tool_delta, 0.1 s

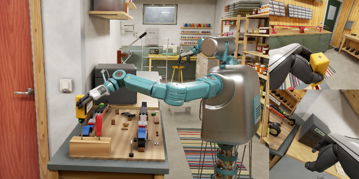R 365 277 2135, -17 98 6, -93 -18 31, 21, tips 15 22 125, 15 72 126, 6 44 74. L -244 353 1291, -73 66 17, 26 4 96, 37, tips 14 -17 124, 24 -70 125, 6 -69 126. Base. Camera 1495, 0 21 98, 100 -1 0

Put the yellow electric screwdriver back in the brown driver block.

R500500500500500500501t500500500i500500500m500500500 L490501507500500500485t503479496i499511497m500509497 B500500500
